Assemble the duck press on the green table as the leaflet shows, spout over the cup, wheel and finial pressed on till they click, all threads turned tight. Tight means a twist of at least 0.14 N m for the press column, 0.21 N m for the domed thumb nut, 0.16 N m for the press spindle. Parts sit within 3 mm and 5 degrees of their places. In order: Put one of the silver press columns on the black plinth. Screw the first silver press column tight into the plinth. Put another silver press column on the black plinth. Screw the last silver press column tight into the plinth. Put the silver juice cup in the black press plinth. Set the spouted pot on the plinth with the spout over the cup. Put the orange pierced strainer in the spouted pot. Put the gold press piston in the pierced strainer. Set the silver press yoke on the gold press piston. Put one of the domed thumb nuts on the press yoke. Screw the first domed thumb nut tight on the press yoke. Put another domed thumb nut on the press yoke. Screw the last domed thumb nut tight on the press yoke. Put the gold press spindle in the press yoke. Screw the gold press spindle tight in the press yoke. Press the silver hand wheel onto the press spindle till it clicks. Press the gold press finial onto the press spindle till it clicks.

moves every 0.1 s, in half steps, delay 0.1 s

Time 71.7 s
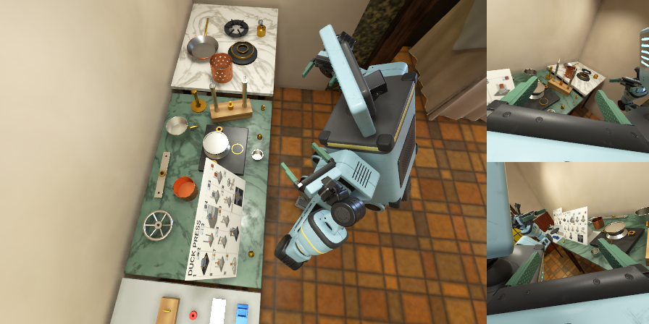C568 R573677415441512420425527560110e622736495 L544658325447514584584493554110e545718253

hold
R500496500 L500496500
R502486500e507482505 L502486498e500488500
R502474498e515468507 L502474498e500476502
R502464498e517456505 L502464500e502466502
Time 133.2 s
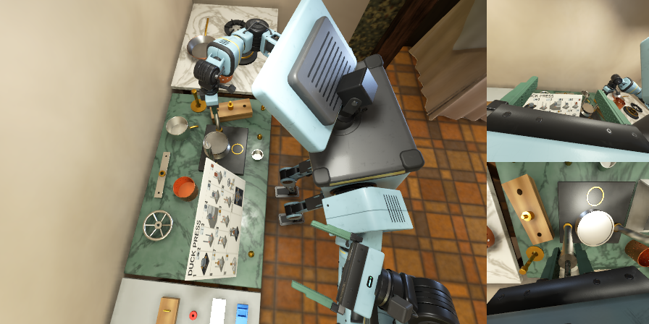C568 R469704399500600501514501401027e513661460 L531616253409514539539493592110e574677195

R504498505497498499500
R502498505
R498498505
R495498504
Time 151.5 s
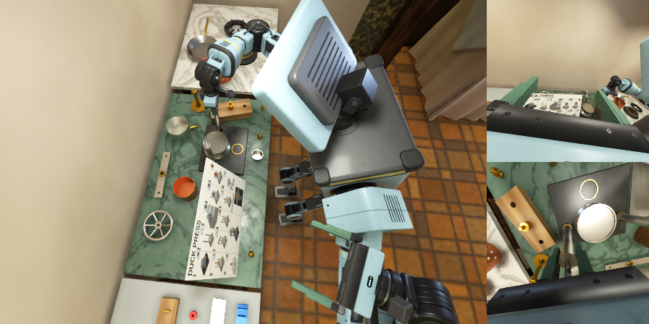C568 R469707399500600500471500404027e514663461 L531616253409514539539493592110e574677195

R501500497499614498500
R501500497499614498500
R501500497501614497500e501496502
R501500497502614499500
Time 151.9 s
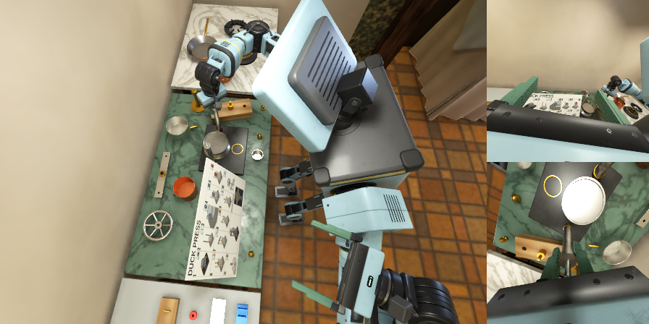C568 R469707399500600499414500449027e514663460 L531616253409514539539493592110e574677195

R501500497502614499500
R501500497500614500500
R501500497499614498500
R501500497499614498500e501496502
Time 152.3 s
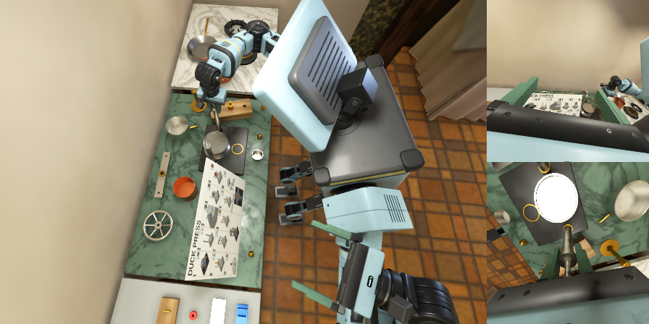C568 R469707399500600500405500532027e514663460 L531616253409514539539493592110e574677195

R501500497500614500500
R501500497500614500500
R501500497499614498500
R501500497499614498500
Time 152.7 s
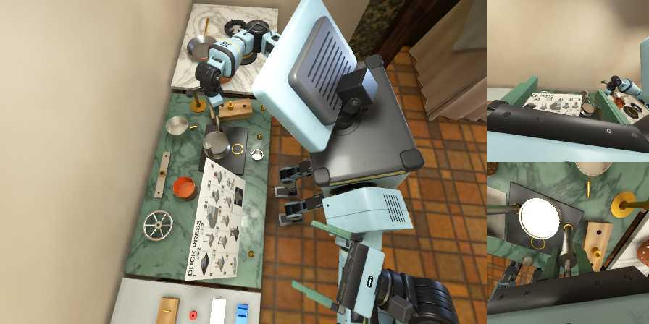C568 R469708399500600500472500596027e514663461 L531616253409514539539493592110e574677195

R501500497501614497500
R499500498501612497500e497496497
R499500498500612500500
R499500498500614500500
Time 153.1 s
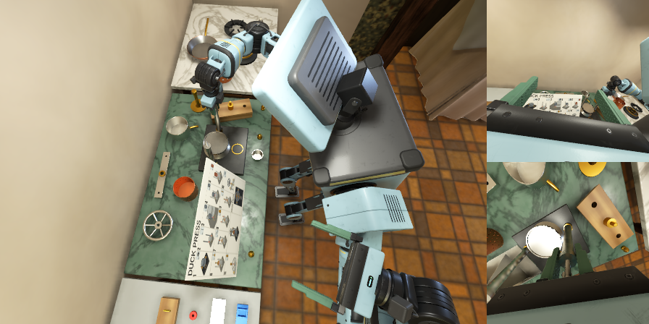C568 R469708399501600500553500585027e514663460 L531616253409514539539493592110e574677195

R499500498500614500500
R502500499500614500500
R502500499501614497500e500496500
R502500499501612497500
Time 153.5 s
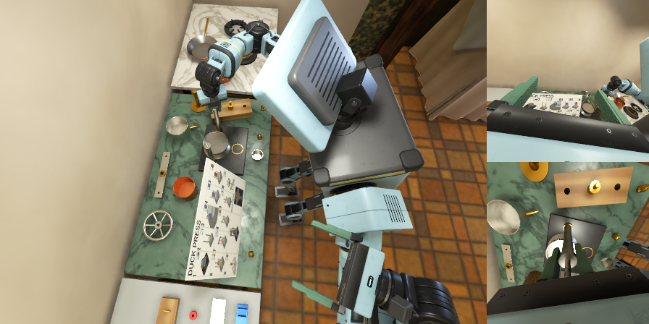C568 R469708399500600500599500514027e514664460 L531616253409514539539493592110e574677195

R502500499500582500500
R500500500500538500500
hold
hold
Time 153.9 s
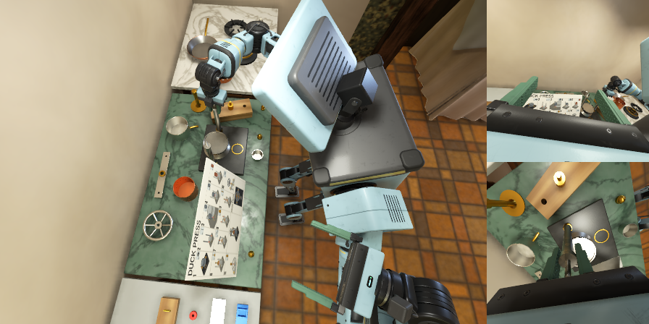C568 R469708399500600500594500466027e514664460 L531616253409514539539492592110e574677195

R502500499500498500511
hold
hold
hold
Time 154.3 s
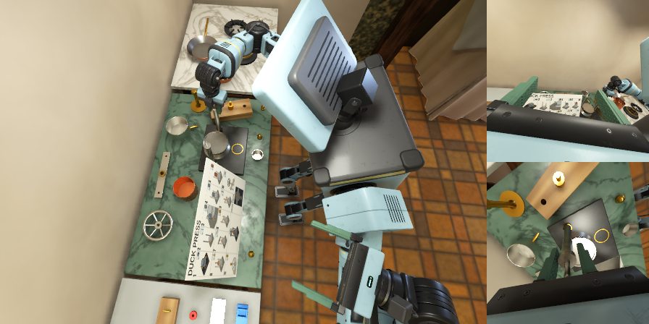C568 R469708399500600500594500467038e514664460 L531616253409514539539492592110e574677195

hold
R498500501500472500500
R500500500500426500500
R500500500500396500500
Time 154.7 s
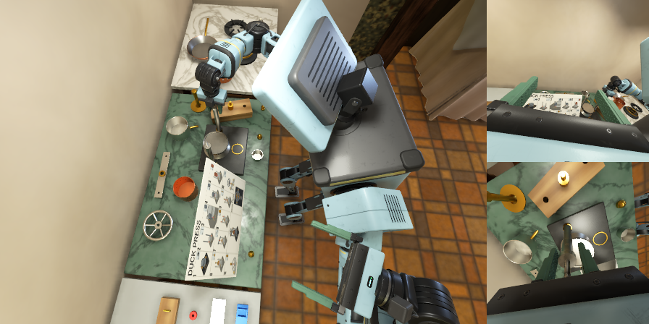C568 R469708399500600500598499482038e514664460 L531616253409514539539493592110e574677195

R500498500500388500500
R500498500500386500500e500494500
R499500498498386501500
R499500498498388501500
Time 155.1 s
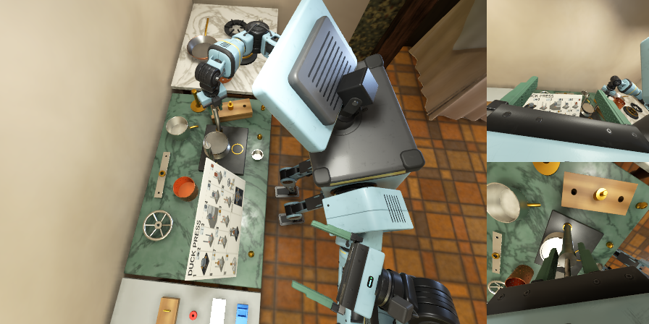C568 R469707399501600500578499562038e513664460 L531616253409514539539493592110e574677195

R500502500500388500500
R500500500501388502500e501494502
R500500500499386503500
R501500502498388501500
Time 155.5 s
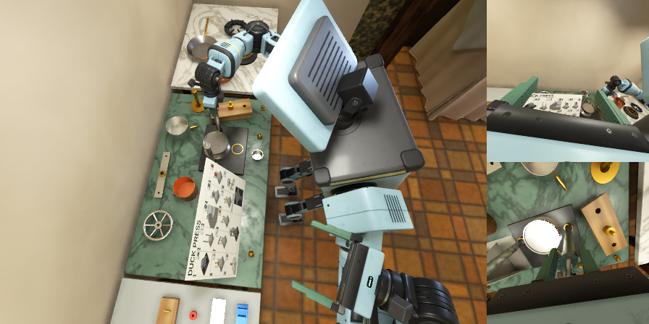C568 R469708399500600500494500600038e514663460 L531616253409514539539492592110e574677195

R501500502500388500500
R500500500500386500500
R499500498500388500500
R500500500498388501500e501494502
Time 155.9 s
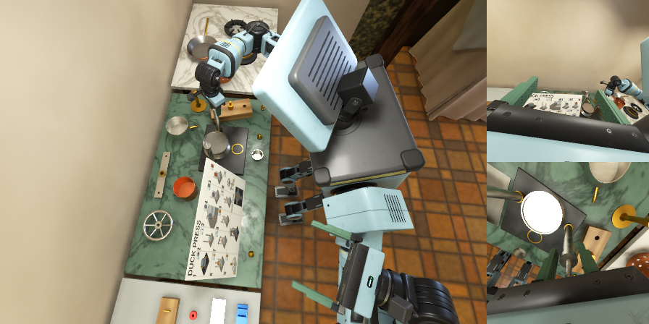C568 R469708399501600500428501569038e514663460 L531616253409514539539492592110e574677195

R500500500498388501500
R500500500501386502500
R500500500501386502500
R500500500500388500500
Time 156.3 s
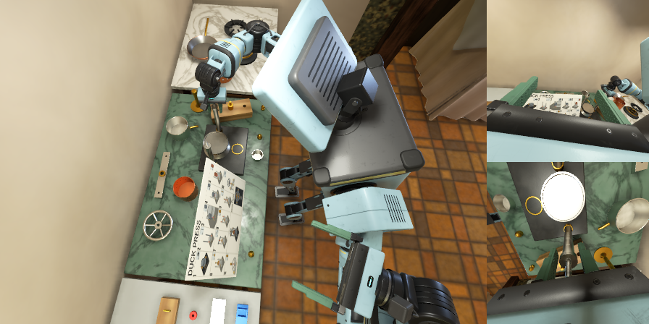C568 R469708399500600500402500480038e513663460 L531616253409514539539493592110e574677195

R500500500500388500500e501496502
R500500500500388500500
R500500500500386500500
R500500500498386501500
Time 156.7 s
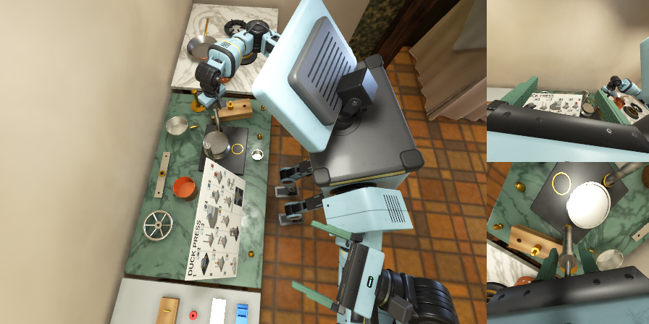C568 R469708399501600500441500419038e514663460 L531616253409514539539493592110e574677195

R500500500498388501500
R500500500500388500500e500494500
R500500500500388500500
R498500501500388500500
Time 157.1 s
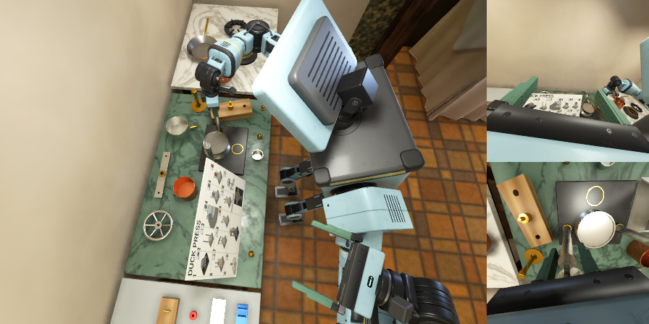C568 R469707399501600500533499405038e514662460 L531616253409514539539493592110e574677195

R500500500500404500497
R500500500501448502500
R500500500501484502497
R500500500500500500500
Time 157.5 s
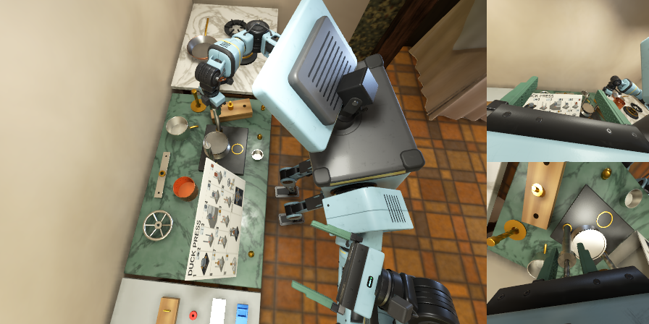C568 R469708399500600500570500429032e514663460 L531616253409514539539492592110e574677195

R500500500500502500497
hold
R500500500500500500497
hold
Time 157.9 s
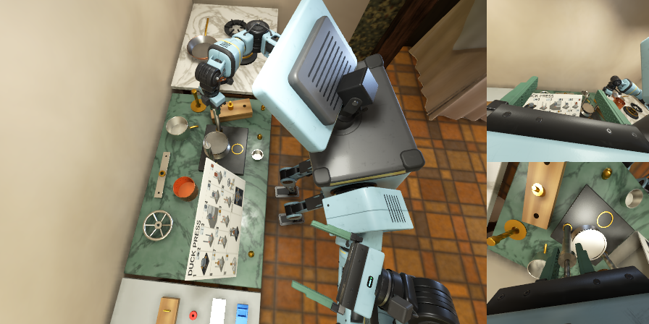C568 R469708399500600500570500429028e514663460 L531616253409514539539493592110e574677195

R502500499500500500497
hold
R502500499499518498500
R502500499499562498500
R502500499500598500500e500496500
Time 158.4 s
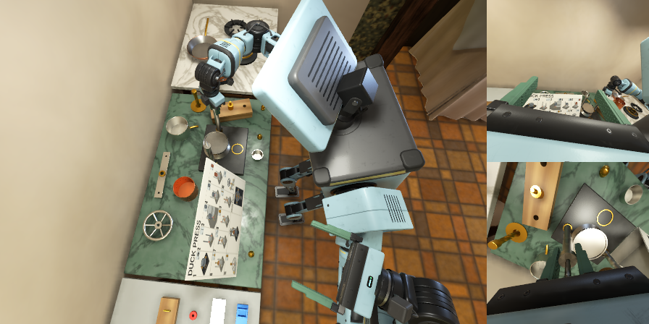C568 R469708399501600500554500416028e514663460 L531616253409514539539493592110e574677195

R502500499500610500500
R502500499499612498500
R502500499499614498500
R501500497500612500500e501498502
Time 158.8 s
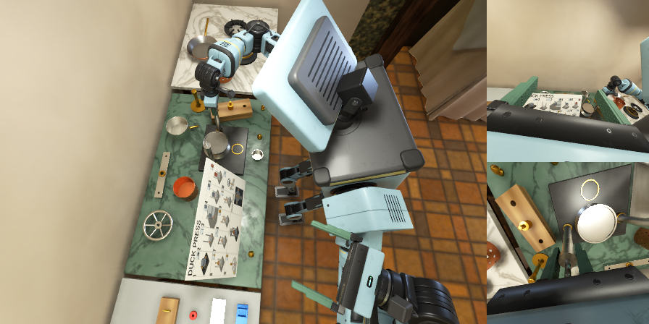C568 R469708399501600500483500401028e514663460 L531616253409514539539493592110e574677195

R501500497500612500500
R501500497499614498500
R501500497499614498500
R501500497500612500500
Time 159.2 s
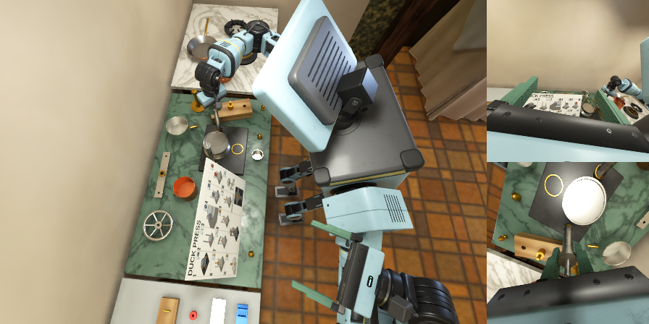C568 R469708399501600500410500457028e514663460 L531616253409514539539493592110e574677195

R501500497500588500500e500496500
R501500497500558500500
R501500497500542500500
R501500497499538498500
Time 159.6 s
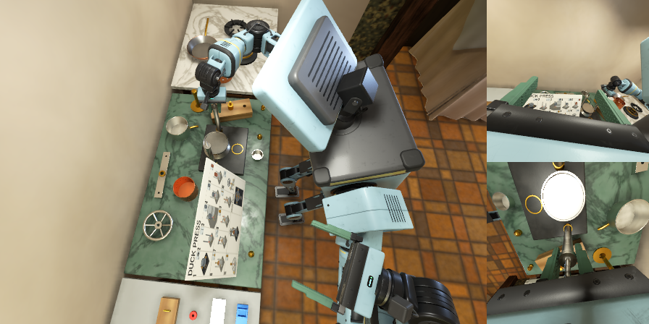C568 R469708399500600500400500504028e514663461 L531616253409514539539493592110e574677195

R501500497499538498500
R501500497500538500500
R501500497500558500500
R501500497499588498500
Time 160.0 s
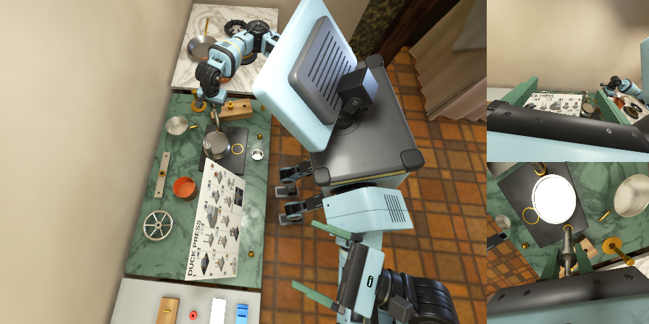C568 R469708399500600500406500534028e514663461 L531616253409514539539493592110e574677195

R501500497501606497500e497496499
R501500497501612497500
R499500498500614500500
R499500498500614500500
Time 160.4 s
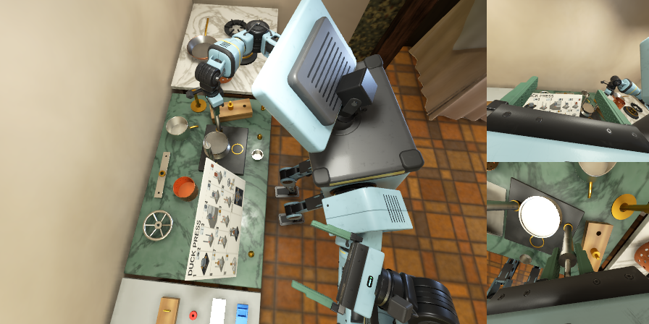C568 R469708399501600500458500591028e514663460 L531616253409514539539493592110e574677195

R499500498500602500500
R499500498500572500500
R499500498500548500500
R499500498500538500500
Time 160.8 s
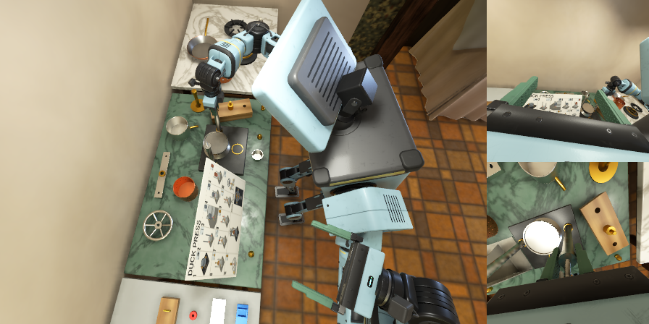C568 R469708399500600500526500597028e514664460 L531616253409514539539493592110e574677195

R499500498500538500500e500494500
R499500498499538498500
R499500498499544498500
R500500500500572500500
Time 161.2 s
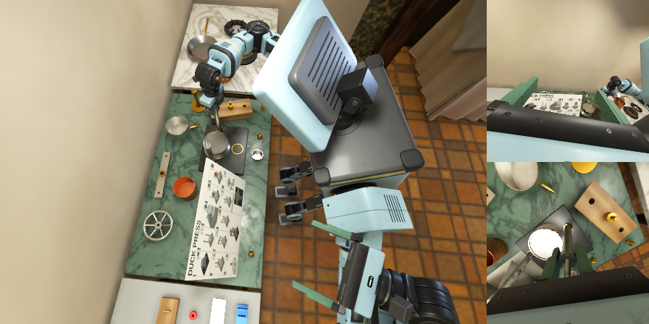C568 R469708399501600500550500587028e514663460 L531616253409514539539493592110e574677195

R500500500502598499500
R500500500502610499500
R500500500500612500500e500496500
R500500500500612500500
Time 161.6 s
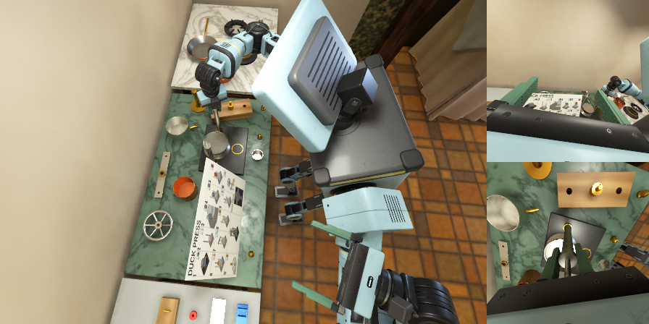C568 R469708399500600500598500521028e514664460 L531616253409514539539492592110e574677195

R500500500499610498500
R502500499499576498500
hold
hold
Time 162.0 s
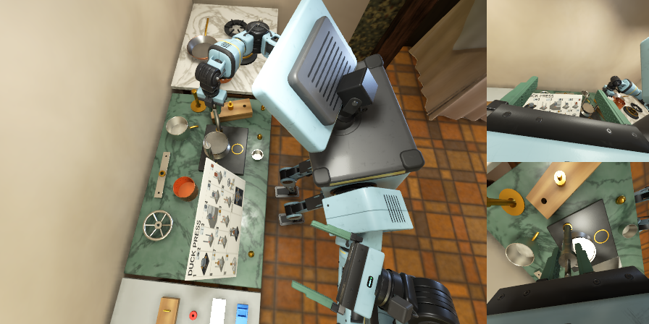C568 R469708399500600499594500467028e514664460 L531616253409514539539493592110e574677195

R502500499502500499500
hold
hold
R502500499500500500511
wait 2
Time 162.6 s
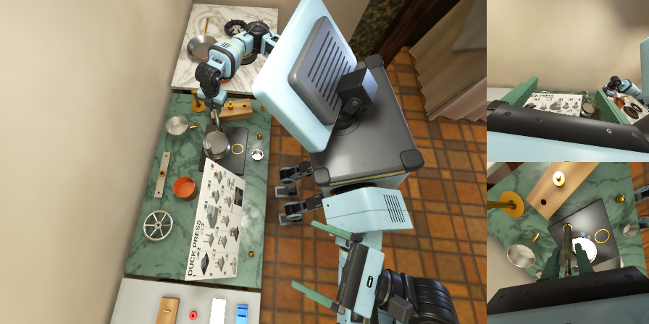C568 R469708399500600500594500466028e514664460 L531616253409514539539492592110e574677195

hold
hold
hold
hold
hold
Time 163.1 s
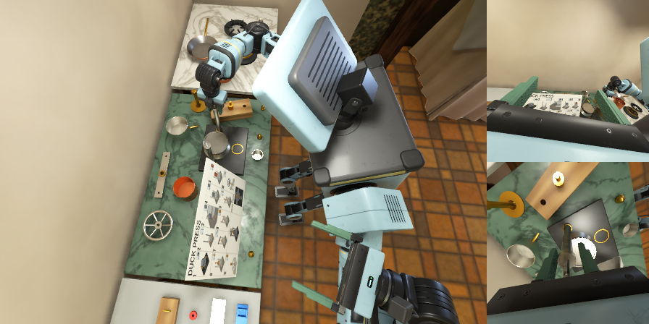C568 R469708399500600500594500466039e514664460 L531616253409514539539492592110e574677195

R498500501500496500500
R498500501500460500500
R499500498498414501500
R499500498498390501500e500494500
R500500500500386500500
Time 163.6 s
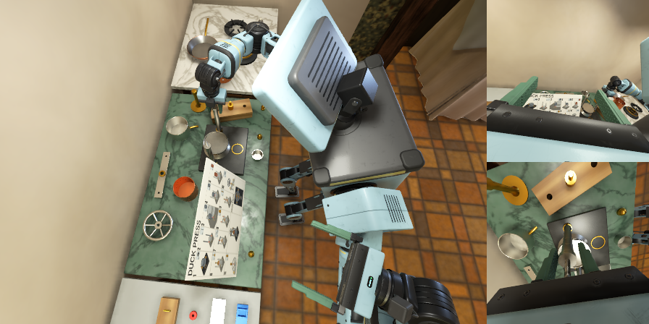C568 R469708399500600499600500509039e514664460 L531616253409514539539493592110e574677195

R500498500500384500500
R500500500500384500500
R500500500501384502500
R500500500499384503500e501494502
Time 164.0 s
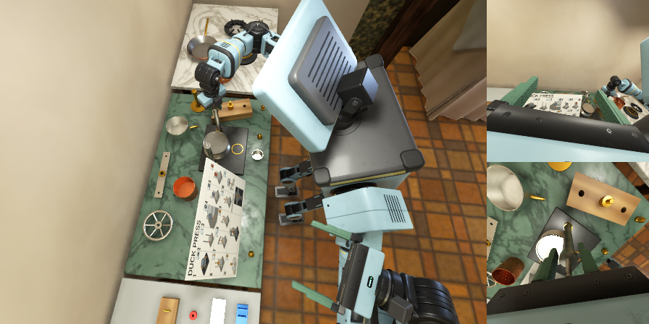C568 R469708399501600500557499582039e513664460 L531616253409514539539492592110e574677195

R500500500498384501500
R501500502500386500500
R500500500500384500500
R500500500500384500500
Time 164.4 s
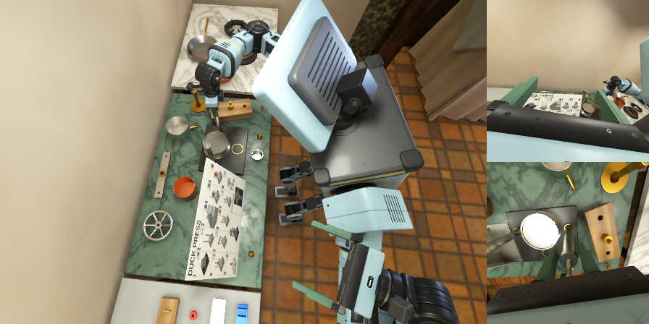C568 R469708399501600500474500596039e513664460 L531616253409514539539493592110e574677195

R500500500498384501500e500496500
R500500500498384501500
R500500500499384503500
R500500500501384502500
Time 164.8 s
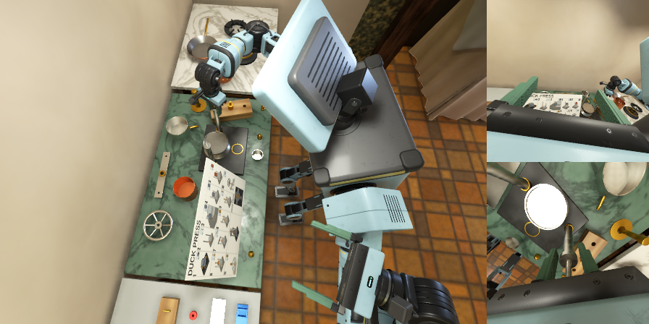C568 R469708399501600500409501541039e514663460 L531616253409514539539493592110e574677195

R500500500500384500500e500494500
R500500500500384500500
R498500501500386500500
R500502500500388500497
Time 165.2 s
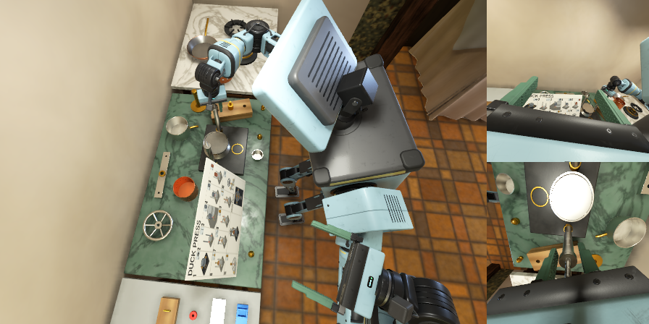C568 R469708399501600500410501456039e513663460 L531616253409514539539492592110e574677195

R500500500498424501500
R500500500500470500497
R500500500500494500500
R500500500500500500497
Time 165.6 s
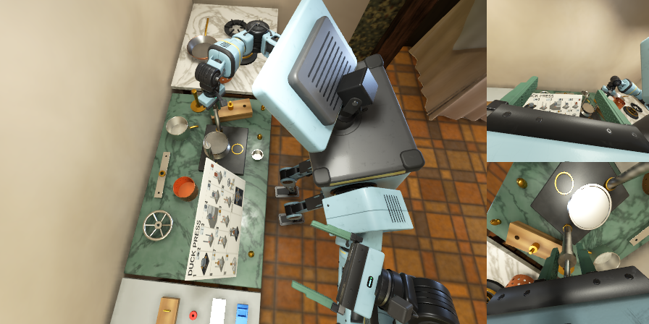C568 R469708399501600500439500421033e513663460 L531616253409514539539493592110e574677195

hold
R500500500500500500497
hold
R499500498500500500497
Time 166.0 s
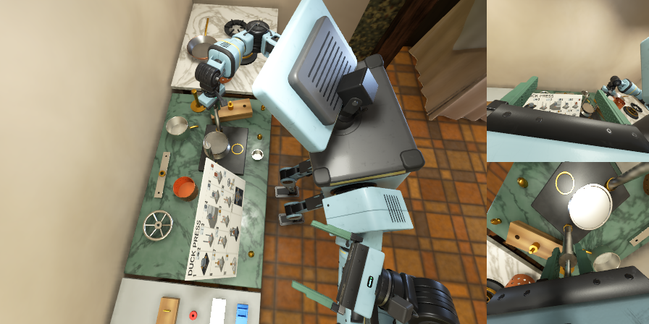C568 R469708399501600500439500421028e514663460 L531616253409514539539493592110e574677195

hold
R499500498500504500500
R499500498500540500500
R499500498500586500500e500496500
R499500498500610500500
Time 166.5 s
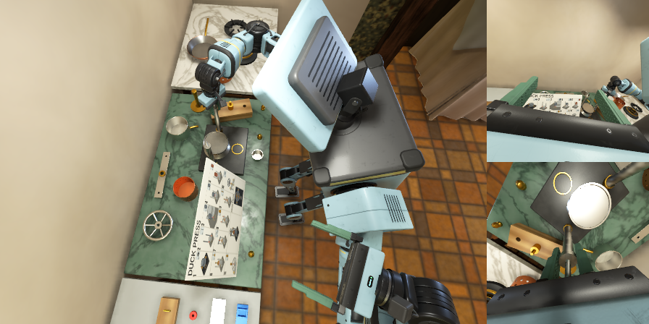C568 R469708399501600500424500435028e514663460 L531616253409514539539493592110e574677195

R499500498500616500500
R499500498499616498500
R500500500499616498500
R500500500501616497500e501496502
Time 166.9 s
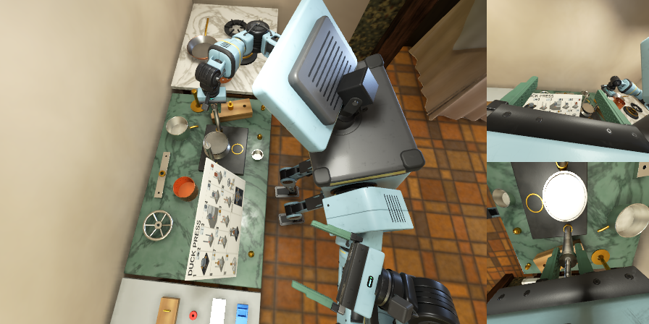C568 R469708399500600499401501517028e514664460 L531616253409514539539493592110e574677195

R500500500501616497500
R502500499502616499500
R501500497500616500500
R501500497499616498500
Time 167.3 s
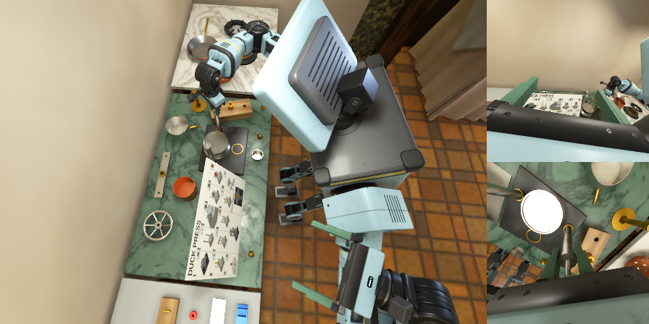C568 R469708399500600500450500587028e514664460 L531616253409514539539493592110e574677195

R502500499499616498500e500496500
R501500497499616498500
R500500500500494500500
hold
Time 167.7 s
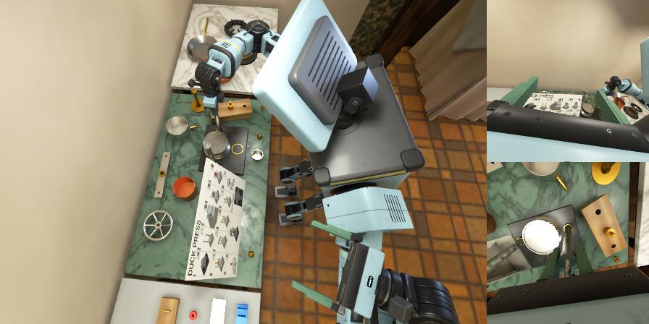C568 R469708399501600500524500597027e514663460 L531616253409514539539493592110e574677195

hold
hold
R500500500500500500500
R499500498500500500495
R499500498500504500500
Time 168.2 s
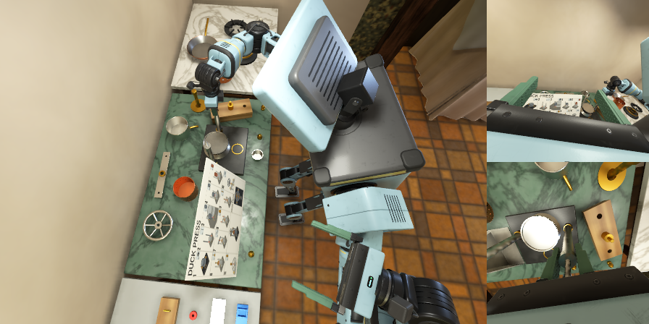C568 R469708399501600500501500600028e514664460 L531616253409514539539493592110e574677195

R500500500500508500500
R500500500500512500500
R500500500500512500500
R500500500500508500500
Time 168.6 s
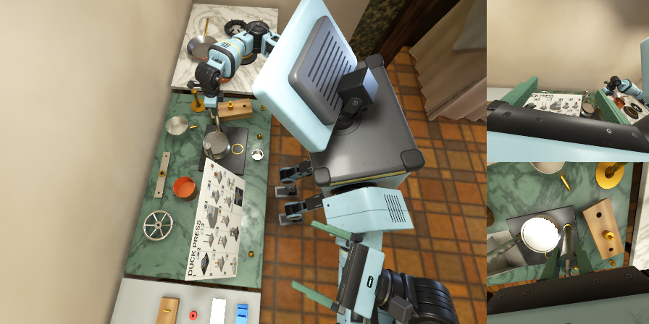C568 R468708399500600500507500600028e514664460 L531616253409514539539492592110e574677195

hold
R499500498500502500504
hold
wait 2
R500500500500508500500
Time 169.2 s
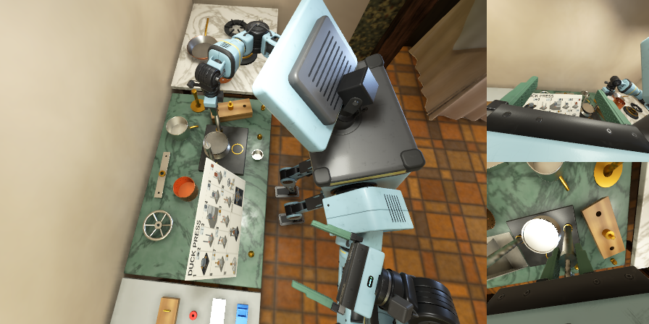C568 R468708399500600500509500600027e514664460 L531616253409514539539493592110e574677195

R500500500500512500500
hold
hold
R502500499500506500500
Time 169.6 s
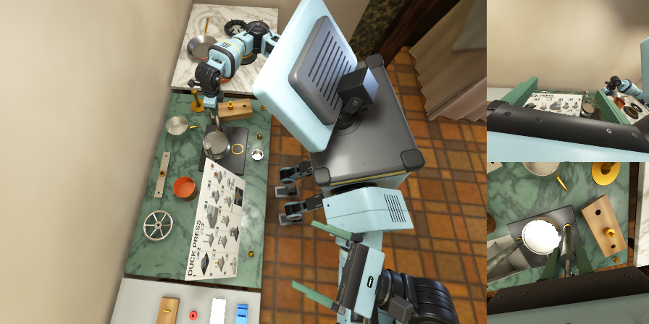C568 R468708399500600500513500599027e514664460 L531616253409514539539493592110e574677195

R502500499500510500500
hold
hold
R499500498500502500515 L490506498505502498500
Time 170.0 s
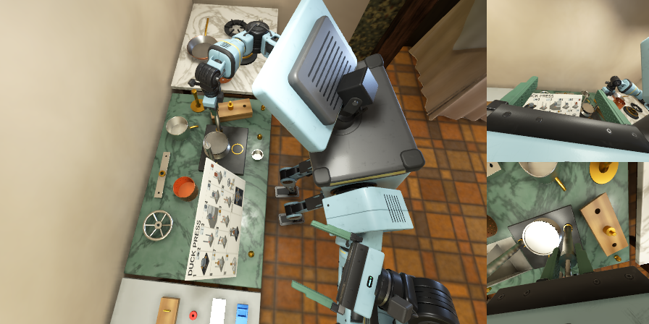C568 R469708399500600500517500599027e514664460 L531616253409514539539493592110e574677195

R499498498 L477514497512502492500
R502488499 L455526498520506486500
R502476499500500500500 L435538503528508480496
R500460500 L416552518534512473500
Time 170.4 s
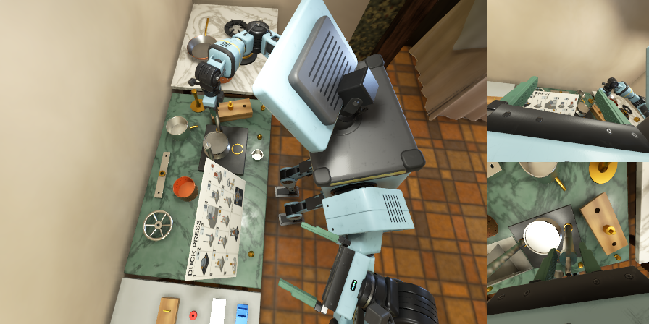C568 R469705399500600500518500598042e513663460 L521622253413517545541475588106e572684198

R498446501 L407562536537514470500
R500442500 L409566555533516467500
R500442500500498500500 L416564571527518468497
R501446502500496504500e500466500 L433554575519516474500
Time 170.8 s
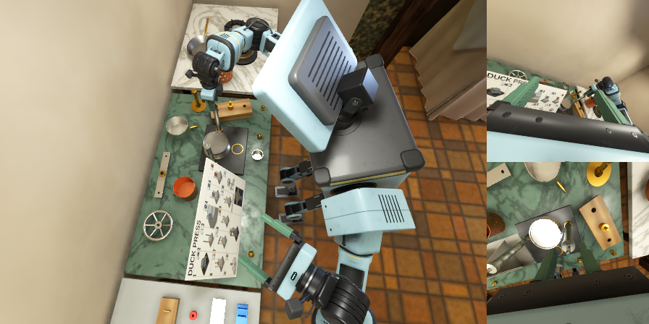C568 R469693399500600500517500599042e512658459 L501636264424524560541445573103e571687199

R499452503501492511500e508458507 L450546573514512478500e497452484
R500454504503490516500e511466510 L459542574511512480500e471466494
R501454506502482528500e520478520 L466540579507512481500e417508525
R497456508502476539500 L468538589505514482500e390532543
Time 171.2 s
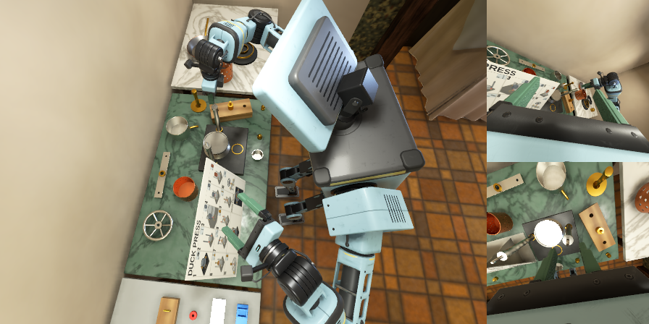C568 R469683399486599501508500600042e515651461 L491646280435530569537433564103e562683199

R495454509499472547500 L472540603503514479497e389526551
R499446507495466553500 L480546615499514478500
R501440506494466553500 L490546623495516480496
R500446504493470547500 L500548625494516481500
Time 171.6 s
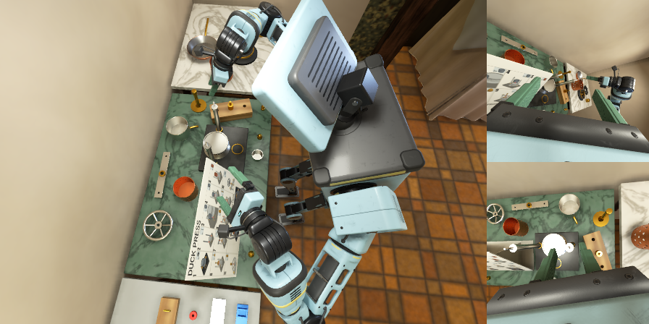C568 R468672401455589493487501599042e523650468 L487654301447538575533428560098e544687209

R499458503493476538500 L508550624491514484500
R500472500494484525500 L518550621489514485500
R502484499495490513500 L528552619485512487497
L534556614482512490500
